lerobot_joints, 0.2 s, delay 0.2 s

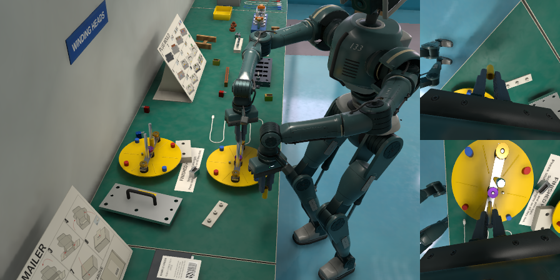R joints 87 0 -95 56 -89 84 152, 542 31 147, 0 0 -100, 99 -10 0, 11. L joints 95 39 -108 65 -81 78 -64, 579 304 147, 0 1 -100, 100 3 0, 16. Torso joints 425. Base. Camera 1132 1223 1135, -29 -74 -60, -93 37 0
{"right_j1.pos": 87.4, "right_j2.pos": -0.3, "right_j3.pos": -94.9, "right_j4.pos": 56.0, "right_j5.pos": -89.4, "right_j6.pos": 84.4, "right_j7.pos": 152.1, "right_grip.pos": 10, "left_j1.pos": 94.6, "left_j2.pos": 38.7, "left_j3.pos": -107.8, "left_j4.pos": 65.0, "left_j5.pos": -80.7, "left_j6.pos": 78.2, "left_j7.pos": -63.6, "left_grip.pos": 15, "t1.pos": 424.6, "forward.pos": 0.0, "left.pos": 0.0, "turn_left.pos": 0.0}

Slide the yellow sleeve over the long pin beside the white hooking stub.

{"right_j1.pos": 87.5, "right_j2.pos": -0.3, "right_j3.pos": -94.8, "right_j4.pos": 56.0, "right_j5.pos": -89.3, "right_j6.pos": 84.5, "right_j7.pos": 164.3, "right_grip.pos": 24, "left_j1.pos": 94.6, "left_j2.pos": 38.7, "left_j3.pos": -107.8, "left_j4.pos": 65.0, "left_j5.pos": -80.7, "left_j6.pos": 78.2, "left_j7.pos": -63.6, "left_grip.pos": 12, "t1.pos": 424.6, "forward.pos": 0.1, "left.pos": 0.0, "turn_left.pos": 0.0}
